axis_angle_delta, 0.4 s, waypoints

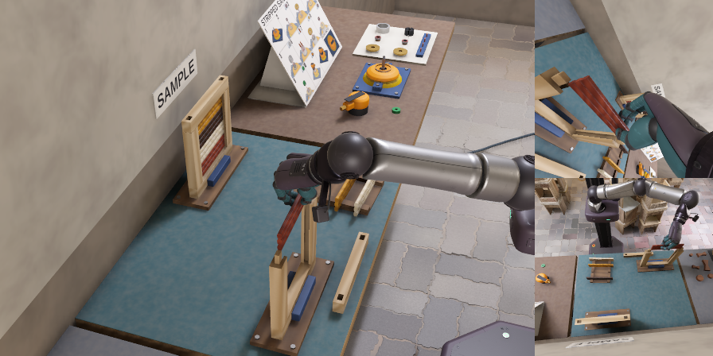R 565 403 1113, 2 -47 -88, 100 1 2, 5, tips 15 35 124, 24 55 125, 6 56 125, -9 40 62, -20 38 55. Base. Camera 221 1467 1999, 29 -75 -60, -94 -34 -2

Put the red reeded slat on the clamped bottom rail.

position: 0.0 0.0 -12.2; gripper: 0.0; thumb: 0.1 1.3 -0.5; index: -0.2 -0.8 -0.3; middle: 0.0 -0.6 -0.3; ring: 0.0 0.0 0.0; little: 0.0 0.0 0.0
base: 0.0 0.0 0.0
